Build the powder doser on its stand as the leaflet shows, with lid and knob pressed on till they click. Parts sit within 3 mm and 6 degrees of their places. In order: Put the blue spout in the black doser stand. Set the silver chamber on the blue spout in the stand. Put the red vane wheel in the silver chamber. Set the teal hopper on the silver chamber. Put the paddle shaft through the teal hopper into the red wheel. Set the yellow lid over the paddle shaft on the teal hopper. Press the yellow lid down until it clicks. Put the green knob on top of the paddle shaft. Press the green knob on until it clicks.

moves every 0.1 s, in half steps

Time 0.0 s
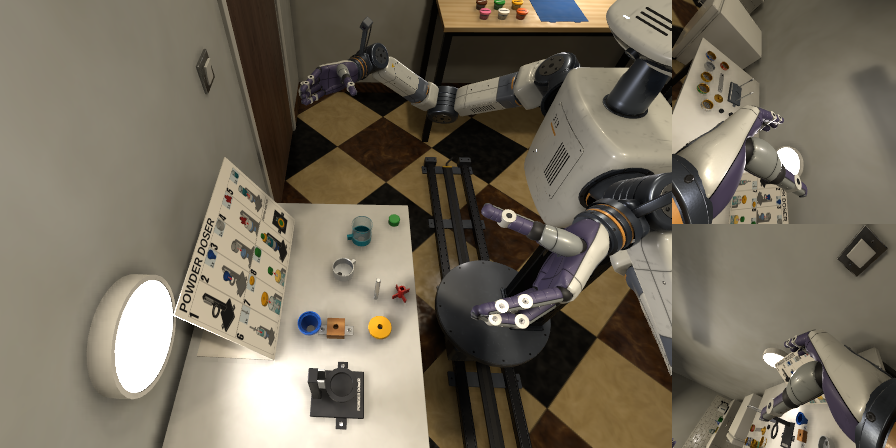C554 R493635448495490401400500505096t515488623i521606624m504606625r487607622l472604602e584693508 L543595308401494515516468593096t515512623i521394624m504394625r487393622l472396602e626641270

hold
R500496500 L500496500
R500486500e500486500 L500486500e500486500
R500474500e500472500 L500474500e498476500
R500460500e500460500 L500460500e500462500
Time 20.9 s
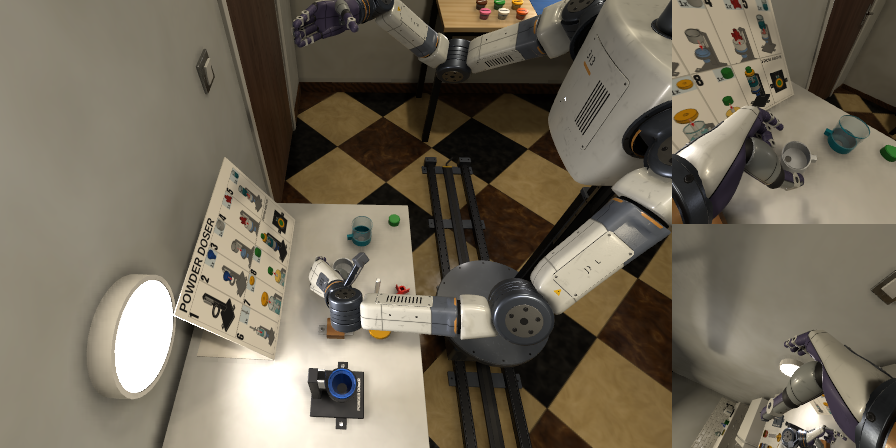C554 R493598448495490401400500505096t515488623i521606624m504606625r487607622l472604602e584655508 L497716373533575557586500450054t515500624i515407625m506457574r490460566l478461560e579662321

hold
hold
hold
hold
hold
L503512506
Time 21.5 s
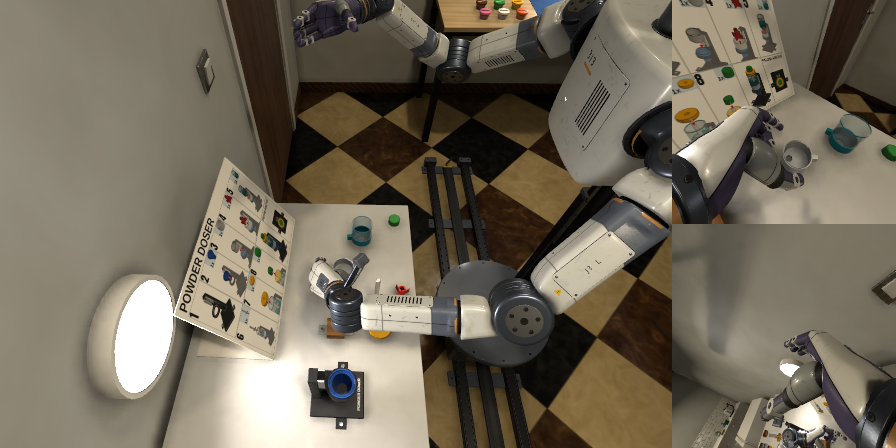C554 R493598448495490401400500505096t515488623i521606624m504606625r487607622l472604602e584655508 L497716373533576557586500450054t515500624i515407625m506457574r490460566l478461560e579662321

L509526515
L510534519
L510532517
L508528517
L509526515
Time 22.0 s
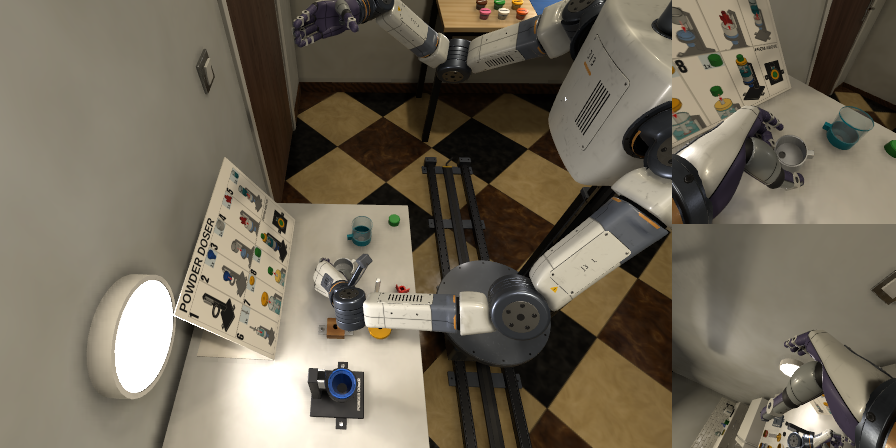C554 R493598448495490401400500505096t515488623i521606624m504606625r487607622l472604602e584655508 L499723377533576557586500450054t515500624i515407625m506457574r490460566l478461560e580665324

L505516509
hold
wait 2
Lt500494500i500506500
hold
Lt500494500i500506500
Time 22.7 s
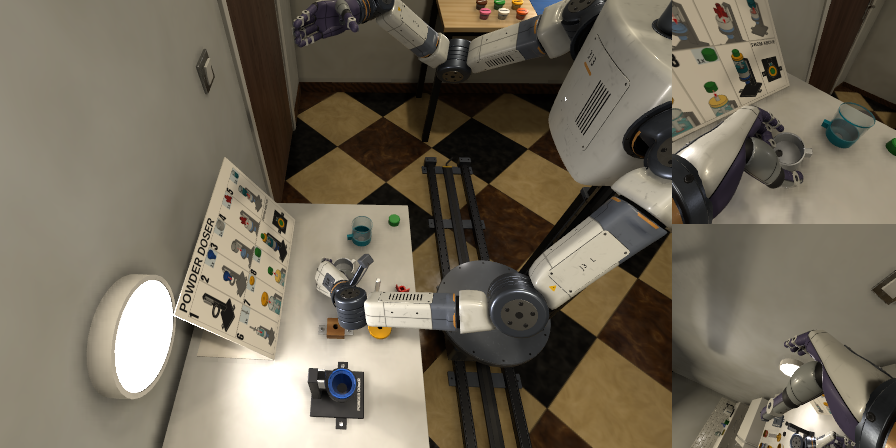C554 R493598448495490401400500505096t515488623i521606624m504606625r487607622l472604602e584655508 L500725378533576557586500450047t515496624i515411625m506457574r490460566l478461560e581666325

Lt500494500i500506500
Lt500495500i500506500
Lt500495500i500506500
Lt500495500i500505500
Li500501500
Lt500498500i500503500
Lt500494500i501508500m500500498r500500498l501500498
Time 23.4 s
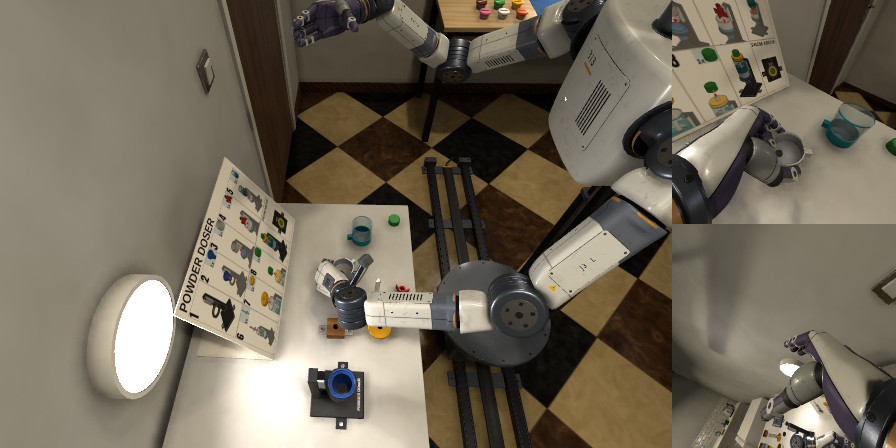C554 R493598448495490401400500505096t515488623i521606624m504606625r487607622l472604602e584655508 L500725378533576557586500450036t515489624i515419625m506457574r490460566l478461560e581666325

Lt500491499i501511499m500500497r500500497
Lm500500497l501499497
L500488500t501489499i501511499m500500497r500500497
L500464498m500500497r500500497l501500498
L501450488500492500500m500500497l500500498
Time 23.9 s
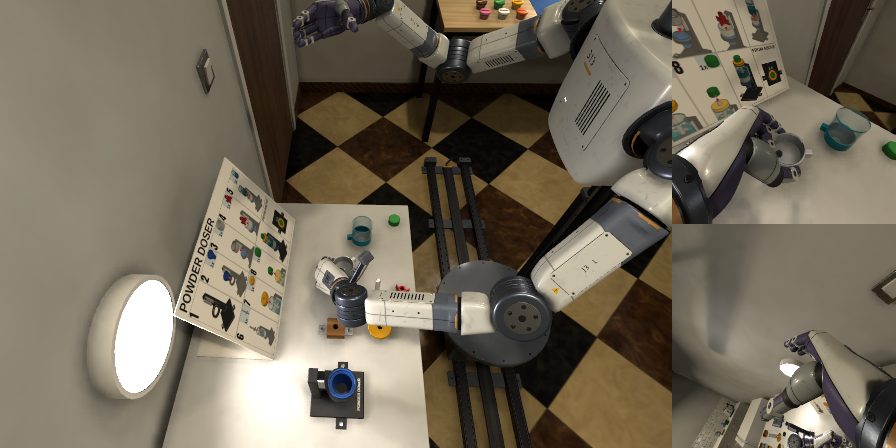C554 R493598448495490401400500505096t515488623i521606624m504606625r487607622l472604602e584655508 L500721378532576557587500450035t515489624i515421625m506456569r490460561l479460556e581665323

L503450472500478500500m500500497r500500497l500500498
L504462462500468500500e547496434
L504470456502464500500m500500497r500499497l500499498
L504478454502462498500
L504482456500460498500
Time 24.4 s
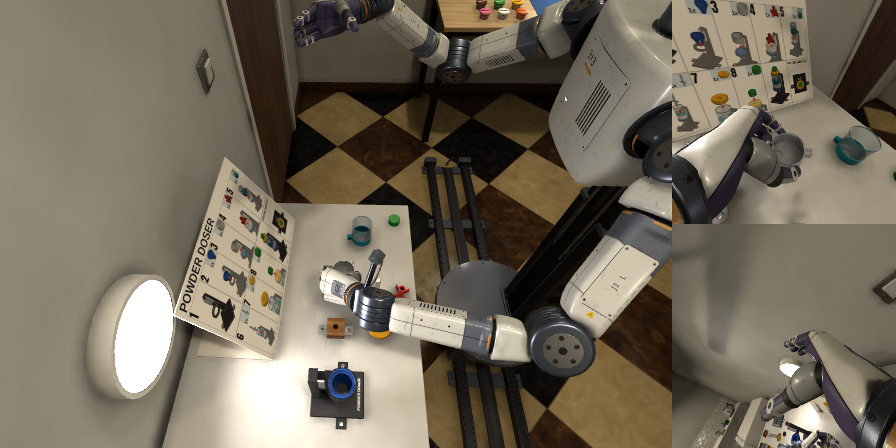C554 R493598448495490401400500505096t515488623i521606624m504606625r487607622l472604602e584655508 L500712367514575564598500479035t515489624i515421625m506456565r490459558l478459553e593664308

L504482456500460500500m500499498r500499498l500499498
L506482456500462500500
L504480456500462500500
L504480458500460500500m500499499r499498499
L504480458502460500500
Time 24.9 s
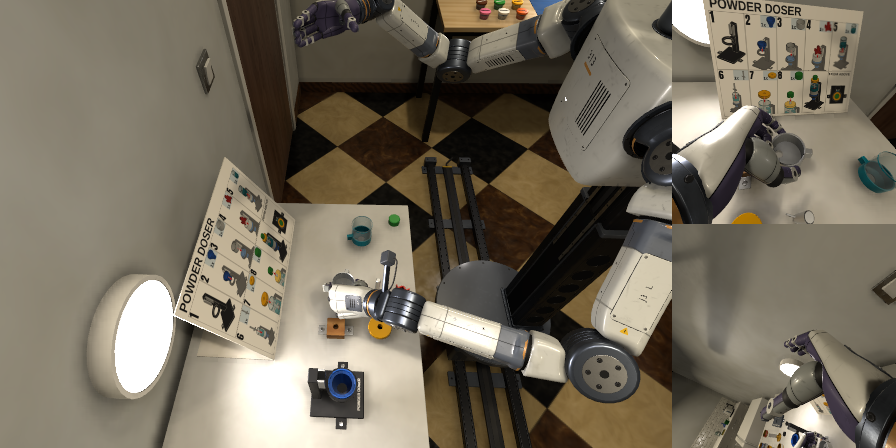C554 R493598448495490401400500505096t515488623i521606624m504606625r487607622l472604602e584655508 L500707356491576565599500514036t515489624i515421625m506455563r490457556l478458551e604662297

L504480458502462500500
L504482458500462500500
L502482458500460500500
L502482456500460500500
L502482458500460500500
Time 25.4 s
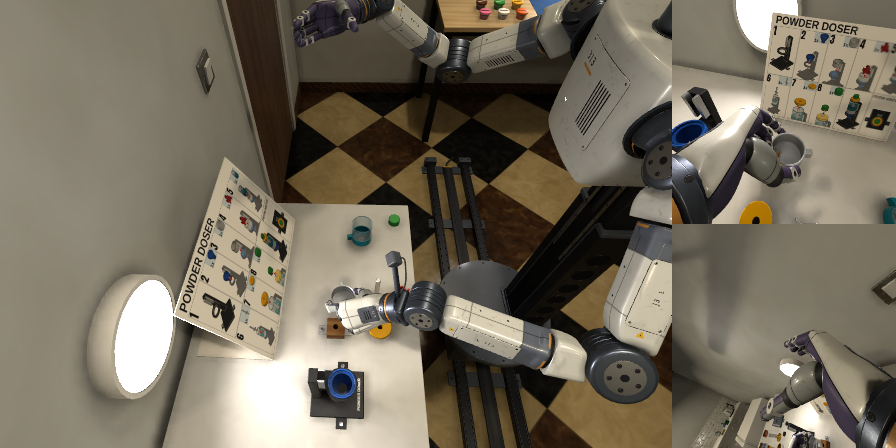C554 R493598448495490401400500505096t515488623i521606624m504606625r487607622l472604602e584655508 L500702344469575558588500547036t515489624i515421625m506455562r490457555l478458551e615667298

L504482458500460500500
L504480458500460500500
L504480458500460500500
L502482460500462500500
L502482460500462500500
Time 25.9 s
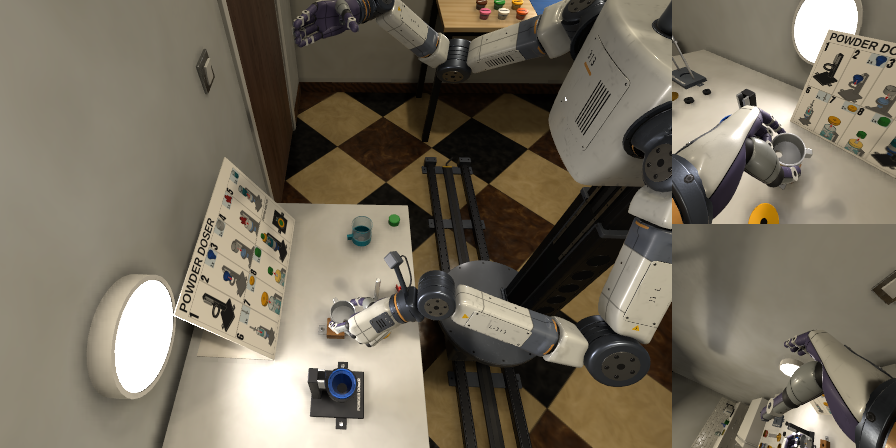C554 R493598448495490401400500505096t515488623i521606624m504606625r487607622l472604602e584655508 L501697333450575543566500575036t515489624i515421625m506455562r490457555l478458551e620675307

L502482462498462500500
L502482462498460498500
L502480462500460500500e487516533
L502480462500462500500
L502482462500462500500
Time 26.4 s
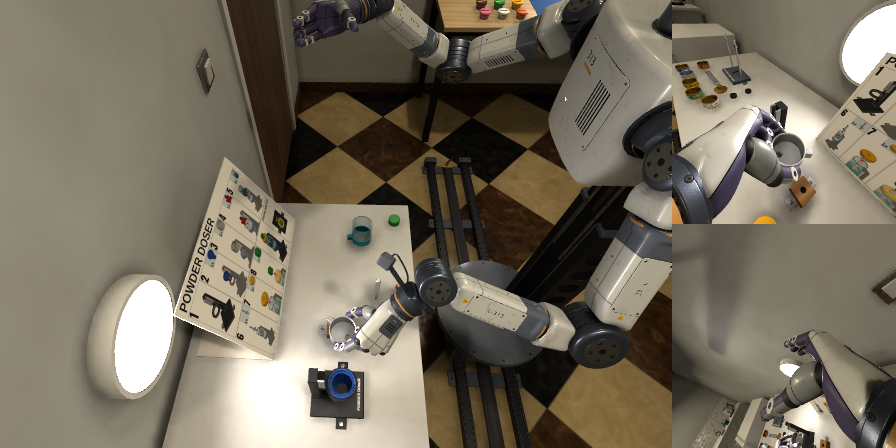C554 R493598448495490401400500505096t515488623i521606624m504606625r487607622l472604602e584655508 L501692322439575523536500593036t515489624i515421625m506455562r490457555l478458551e618680316

L500480460500462500500
L500482460500460500500
L500482462500460498500
L500482462498460498500e462498522
L500480462498462500500
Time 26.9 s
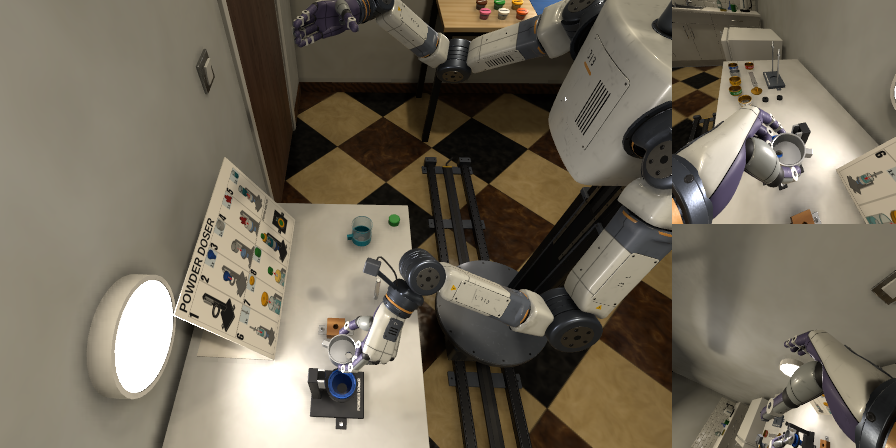C554 R493598448495490401400500505096t515488623i521606624m504606625r487607622l472604602e584655508 L501687310435576500500500600036t515489624i515421625m506455562r490457555l478458551e610682324

L500480460500462500500
L500482462500462500500
L499482466500464500500
L499494474500472500500
L500514482500482500500
